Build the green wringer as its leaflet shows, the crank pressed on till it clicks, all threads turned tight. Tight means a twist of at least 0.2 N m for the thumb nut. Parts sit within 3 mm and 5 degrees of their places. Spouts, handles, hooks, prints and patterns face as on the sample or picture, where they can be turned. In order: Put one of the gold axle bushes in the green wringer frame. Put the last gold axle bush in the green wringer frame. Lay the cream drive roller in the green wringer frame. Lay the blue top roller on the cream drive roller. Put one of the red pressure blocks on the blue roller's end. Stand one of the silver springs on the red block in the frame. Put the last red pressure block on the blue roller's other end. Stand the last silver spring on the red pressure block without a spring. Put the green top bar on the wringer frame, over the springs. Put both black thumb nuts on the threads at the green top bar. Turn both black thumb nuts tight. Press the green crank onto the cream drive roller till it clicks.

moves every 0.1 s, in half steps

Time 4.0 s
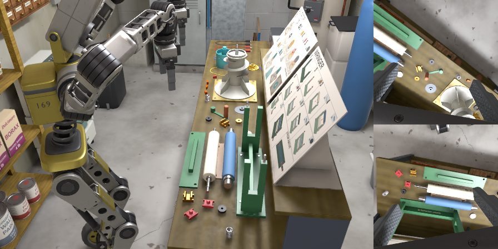C535 R482631505500600500470500595110e449588442 L487630590500600500470500595110e423588622

hold
B502500496
B508500485
B516500470
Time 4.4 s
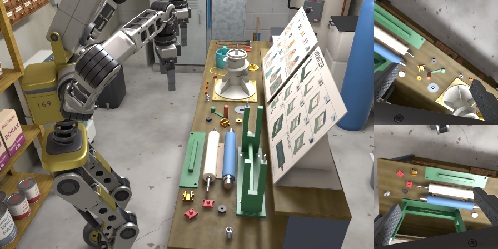C535 R482631504500600500472500596110e448588441 L489630589500600500472500596110e426588621

B524499455
R503502497 L505502497 B530498443
B535498435
L501500496 B537498430
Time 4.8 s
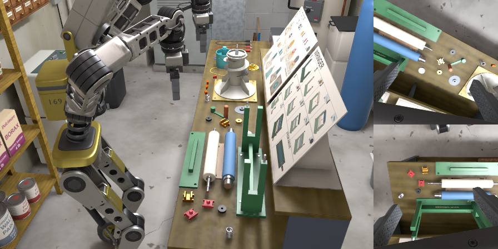C535 R489631488500600500490500600110e445588434 L512630571500600500490500600110e452588616

R500500500 B538498428
B537497429
B535497434
B530498443
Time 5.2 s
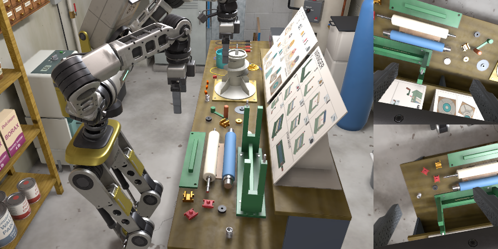C535 R494632471500600500511500599110e438588427 L533631547500600500511500599110e484588603

B524499455
B517500468
L497498503 B509500482
R499500502 L499500504
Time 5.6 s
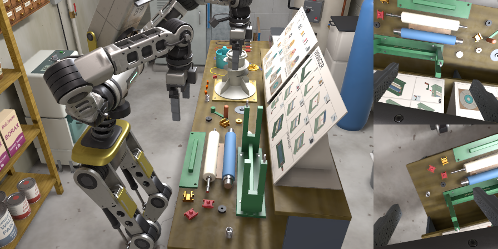C535 R494632463500600500519500598110e435588424 L540631536500600500519500598110e499588594

R499498504
hold
R502500501 L500500500
hold
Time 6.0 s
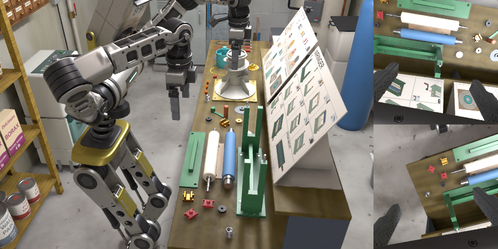C535 R494631464500600500519500598110e435588424 L540631537500600500519500598110e498588594

hold
hold
R500504500 L500504500
R500518500e500518500 L500518500e500518500
R500534500e500536500 L500536500e500536500
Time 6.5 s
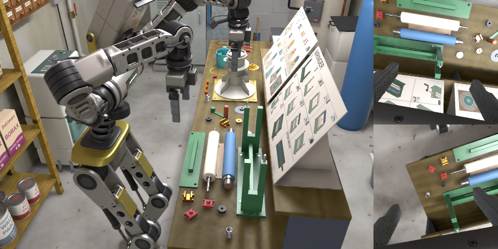C535 R494633464500600500519500598110e435589424 L540632537500600500519500598110e498590595

R500546500e500544500 L500546500e500546500
R500548500e501544498 L500548500e502544501
R500546500e501542498 L500546500e502542501
R500536500e499538502 L500536500e499538497
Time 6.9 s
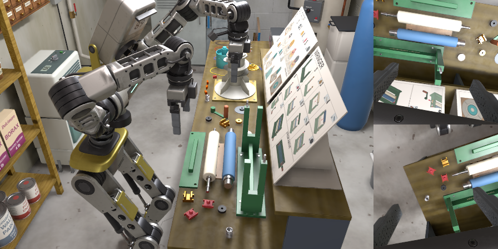C535 R494644464500600500519500598110e435599424 L540643537500600500519500598110e499599595

R500518500e499526504 L500520500e497528497
L500504500
hold
hold
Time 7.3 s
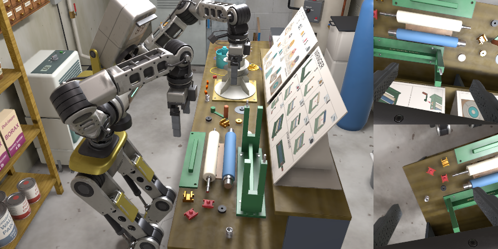C535 R494645464500600500519500598110e435602424 L540645537500600500519500598110e498603594

hold
hold
R501502498
R500502494500502500500
R499500483499506497500
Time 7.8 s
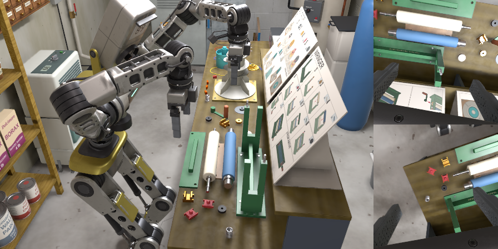C535 R494646463500600500520500598110e435602424 L540645537500600500519500598110e498603594

R496500473499508497500e481502494
R493500464499510497500e473504491
R493500456497512495500e468508488
R490502446497516495500e463512486
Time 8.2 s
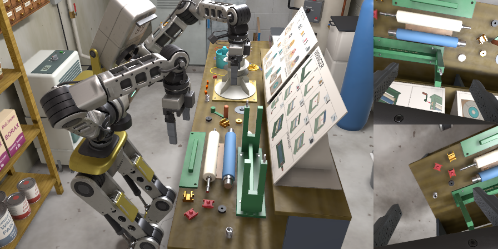C535 R493646455503600498528501596110e430604422 L540645537500600500519500598110e498603594

R486504439497518495500e459514484
R484508434500520494500e453518483
R479514430500520494500e451524482
R475518429501520496500e452530480
